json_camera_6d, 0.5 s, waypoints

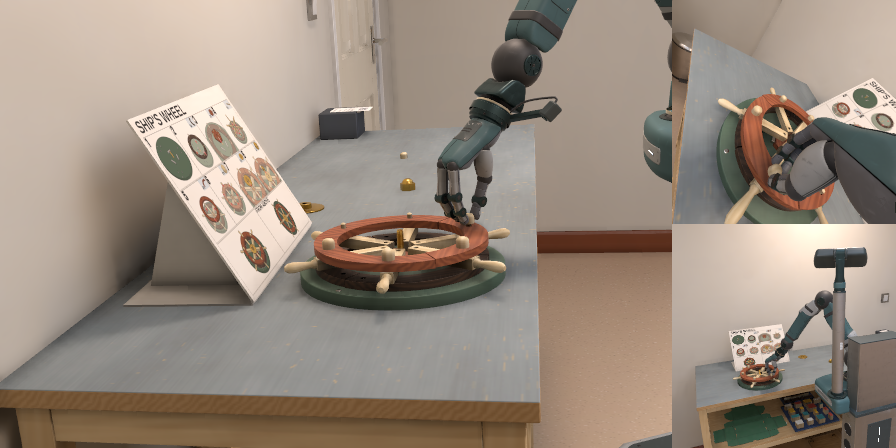R 195 -17 1353, 7 96 25, -88 18 -45, 10, tips 15 32 124, 24 58 126, 6 56 126. Base. Camera 417, -7 -97 -25
{"arm": {"position": [0.195, -0.017, 1.353], "rotation": [0.478, 0.189, -0.858, -0.875, 0.184, -0.448], "gripper": 0.010, "thumb": [0.015, 0.032, 0.124], "index": [0.024, 0.058, 0.126], "middle": [0.006, 0.056, 0.126]}, "base": [0.000, 0.000, 0.000]}

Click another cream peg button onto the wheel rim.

{"arm": {"position": [0.195, -0.015, 1.354], "rotation": [0.479, 0.188, -0.858, -0.875, 0.185, -0.448], "gripper": 0.000, "thumb": [0.015, 0.034, 0.124], "index": [0.023, 0.056, 0.125], "middle": [0.006, 0.054, 0.125]}, "base": [0.000, 0.000, 0.000]}
